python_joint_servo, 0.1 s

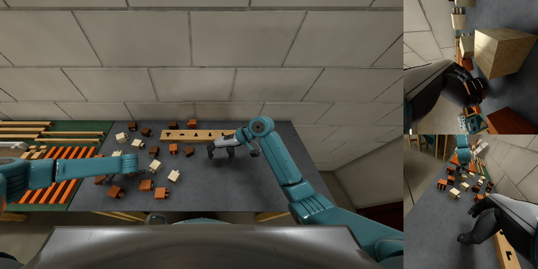R joints 21 14 -21 102 55 -92 -29, 375 -77 120, -26 10 -96, 38 93 0, 59, tips 15 10 124, 21 83 126, 4 84 125. L joints 54 49 -102 95 22 -105 86, 331 447 36, -45 62 -64, -81 -59 0, 35, tips 16 -20 124, 21 -70 125, 4 -71 125. Torso joints 432. Base. Camera 107 0 641, 61 0 -79, 0 -100 0
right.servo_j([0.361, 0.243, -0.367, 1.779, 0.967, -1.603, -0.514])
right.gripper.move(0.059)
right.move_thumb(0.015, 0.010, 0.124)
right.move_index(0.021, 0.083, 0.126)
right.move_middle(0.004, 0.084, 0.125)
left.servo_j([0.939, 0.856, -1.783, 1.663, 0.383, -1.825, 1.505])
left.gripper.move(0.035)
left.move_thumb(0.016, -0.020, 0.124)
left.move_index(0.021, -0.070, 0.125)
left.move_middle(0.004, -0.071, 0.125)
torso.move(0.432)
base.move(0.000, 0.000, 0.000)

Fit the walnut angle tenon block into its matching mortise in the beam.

right.move_index(0.021, 0.084, 0.126)
left.servo_j([0.963, 0.887, -1.770, 1.723, 0.391, -1.860, 1.486])
left.gripper.move(0.020)
left.move_thumb(0.018, -0.045, 0.117)
left.move_index(0.020, -0.053, 0.121)
left.move_middle(0.004, -0.063, 0.123)
